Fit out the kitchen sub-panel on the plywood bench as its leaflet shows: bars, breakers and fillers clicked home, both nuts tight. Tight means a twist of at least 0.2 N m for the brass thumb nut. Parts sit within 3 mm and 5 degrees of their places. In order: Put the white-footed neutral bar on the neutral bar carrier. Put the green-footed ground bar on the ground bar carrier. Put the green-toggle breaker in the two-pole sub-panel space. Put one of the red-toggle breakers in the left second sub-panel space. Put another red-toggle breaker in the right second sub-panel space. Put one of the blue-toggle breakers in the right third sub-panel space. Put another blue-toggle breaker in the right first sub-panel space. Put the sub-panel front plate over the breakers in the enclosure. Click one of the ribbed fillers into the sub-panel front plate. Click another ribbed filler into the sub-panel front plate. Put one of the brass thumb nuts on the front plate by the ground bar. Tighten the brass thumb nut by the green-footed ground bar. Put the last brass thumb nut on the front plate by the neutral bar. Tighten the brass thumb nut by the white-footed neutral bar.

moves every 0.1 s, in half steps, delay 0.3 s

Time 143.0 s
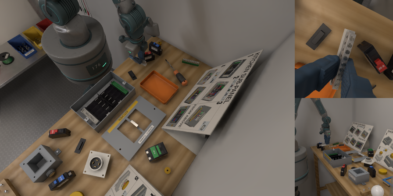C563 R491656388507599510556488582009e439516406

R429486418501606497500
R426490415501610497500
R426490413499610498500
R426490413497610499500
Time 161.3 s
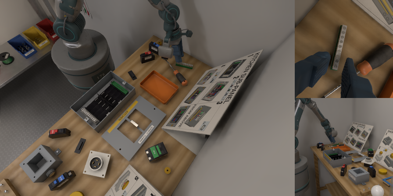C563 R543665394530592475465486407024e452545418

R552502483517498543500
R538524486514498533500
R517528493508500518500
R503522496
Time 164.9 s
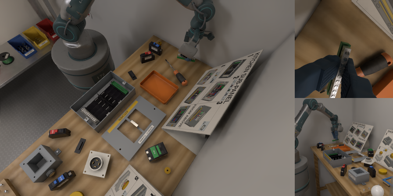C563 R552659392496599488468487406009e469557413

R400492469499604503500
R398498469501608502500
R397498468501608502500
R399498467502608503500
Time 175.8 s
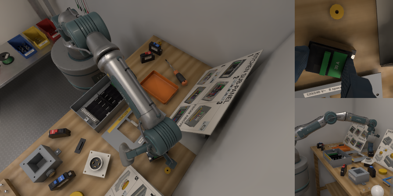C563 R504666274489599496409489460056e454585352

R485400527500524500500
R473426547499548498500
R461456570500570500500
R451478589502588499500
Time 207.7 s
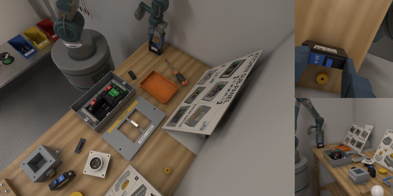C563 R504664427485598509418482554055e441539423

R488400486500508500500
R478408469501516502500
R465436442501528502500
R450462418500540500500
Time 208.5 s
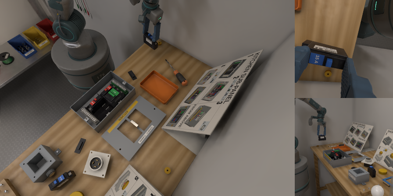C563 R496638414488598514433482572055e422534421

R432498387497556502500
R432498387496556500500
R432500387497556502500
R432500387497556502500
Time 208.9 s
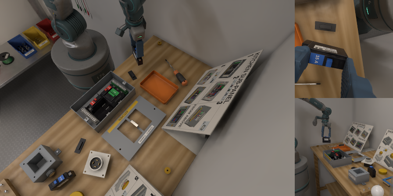C563 R482638387495598518472481594055e412532418

R432500387497556502500
R432500387497556502500
R433500388497556502500
R436500389497556502500
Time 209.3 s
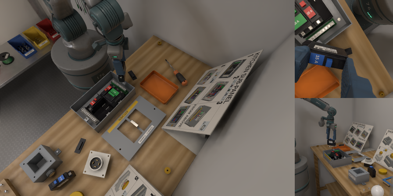C563 R468638364502598519512481598055e410532415

R442506400497550502500
R448514415497542502500
R465526442497530502500
R480534468498518501500
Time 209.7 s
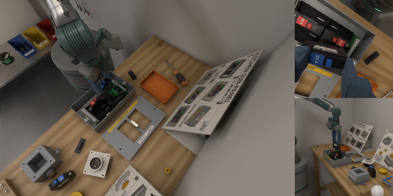C563 R457638343508598517545482587055e410533409

R493530488
R498520497498502501500
R499508503
hold
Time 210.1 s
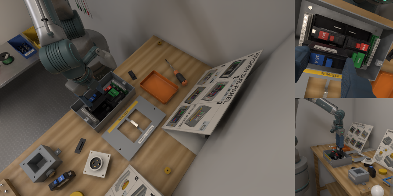C563 R450645332510598515561482577055e412535400

hold
hold
hold
hold
R502498503
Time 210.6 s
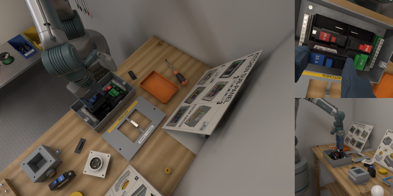C563 R450646332510599514561483577055e412535399

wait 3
R499502503
R497508504
R497516504
R497520504
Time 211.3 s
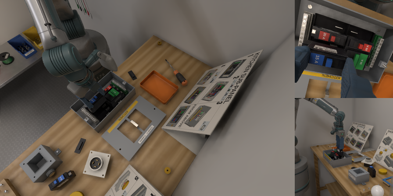C563 R451647332510599514561483577055e412535399

R499522503
R499522503
R499522503
R499522503
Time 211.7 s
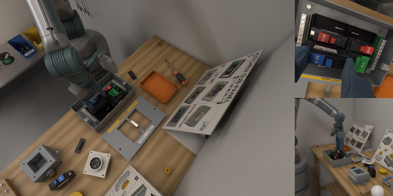C563 R450651333510599514561483577055e413536397

R500520504
R500520504
R500520504498500501500
R499520503
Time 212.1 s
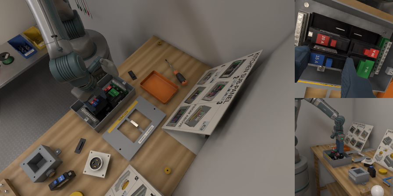C563 R450655333510599514561483577055e414537395

R499520503
R499518503
R499516503
R501520502
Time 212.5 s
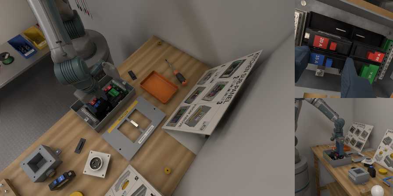C563 R450661333509599514561484577055e415538392

hold
R501518502
R499506503
R499496503
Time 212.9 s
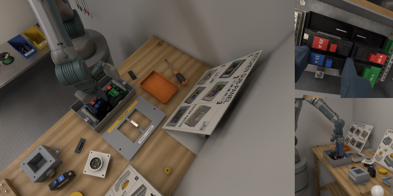C563 R450661333509599513561484577055e415538392

R499494503
hold
hold
R499494503502500499510
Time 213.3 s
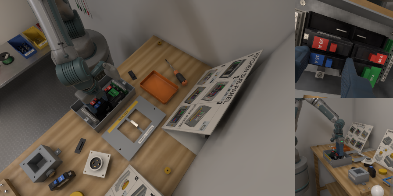C563 R450661333509599513561484577055e415538392

R499496503502500499507
hold
hold
hold
hold
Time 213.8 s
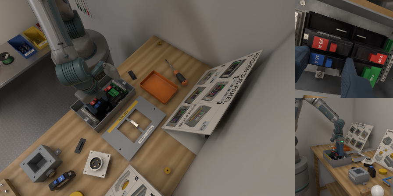C563 R450661333509599513561484577061e415538392

hold
hold
R501496502
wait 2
R499498503
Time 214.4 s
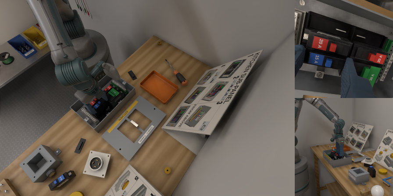C563 R450661333509599514561483577062e415538392

hold
R499494503
R499486503
R498474497
R493460483498502501500
R485458460498504501505
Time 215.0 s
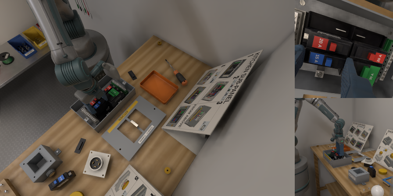C563 R450660333509599514561483577062e415537393

R474466432500506500500
R466480407500508500500
R459490390498508501500
R456496385497508502500
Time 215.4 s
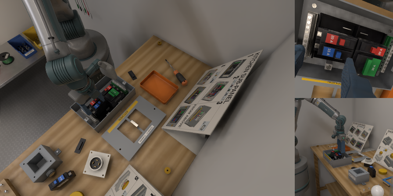C563 R447653325509599513563484576066e413538391

R456498383497510502500
R457498382497510502500
R457498382497510502500
R457498382497510502500
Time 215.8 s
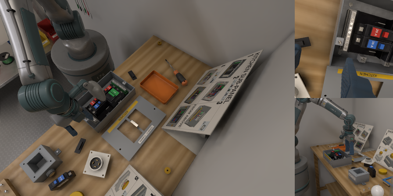C563 R440652303510599512567484572067e413542380

R457498382495510503500
R460500387495508503500
R462504395497508502500
R469514415497508502500
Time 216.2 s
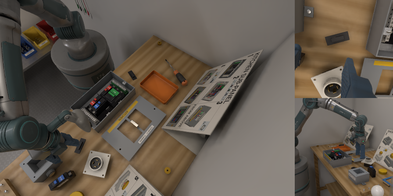C563 R430652275509599510573486567067e411557358

R478526439
R489528467
R496522489
R500512500498502501500
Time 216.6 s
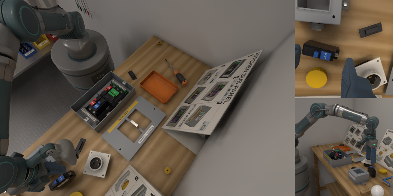C563 R424655256509599509577488563067e409572344

hold
hold
hold
R498510501
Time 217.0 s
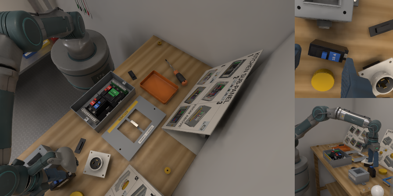C563 R423659254508599508577488562067e408574342

R498524501497498499500
R497534499
R498532501
R497524502
R498512501500500500500
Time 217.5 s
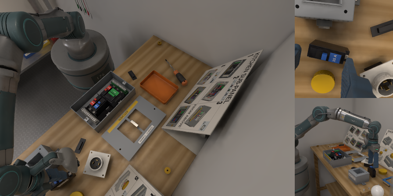C563 R423662254509599507577489563067e408575341

R498502501
R498502501
hold
R498502501500500500477
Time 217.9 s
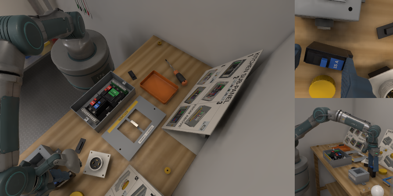C563 R423667254509599507577489563067e408576340

hold
hold
hold
hold
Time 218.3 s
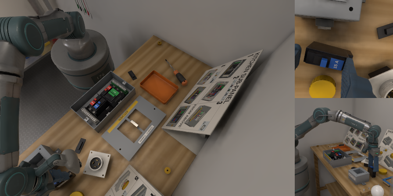C563 R423667253509599508577488563067e408577340

hold
hold
hold
hold
hold
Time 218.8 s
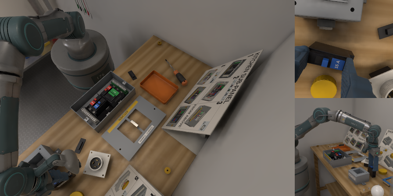C563 R422666253508599507577489563056e408577340

R500488504
R500468504
R500428504
R500398509500502500500
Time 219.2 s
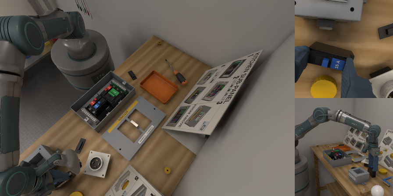C563 R423666253508599507577489563056e408576340

R502390520498514501500
R502406533500532500500
R506434556500558500500
R509464578500582500500
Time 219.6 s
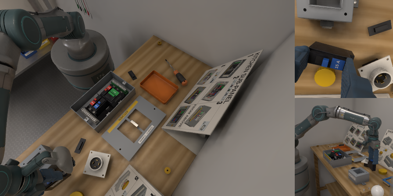C563 R423651254509599507578489562056e408573342

R511484594500600500500
R511492602500608500500
R512496603500610500500
R512496603501612502500
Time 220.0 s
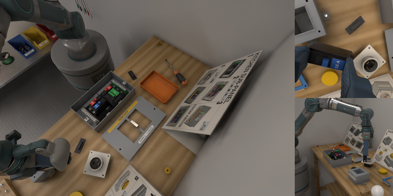C563 R424640269511599501599489509056e407554361

R510496604501612502500
R510496604503612501500
R508496605502610499500
R510498604502612499500
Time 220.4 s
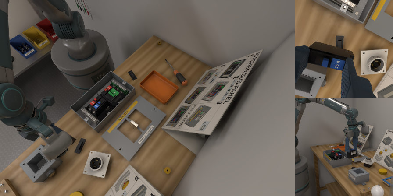C563 R426640290507599493575490434056e408541383

R510498604503612501500
R510498604503610501500
R508504596503602501500
R508510585504588500500
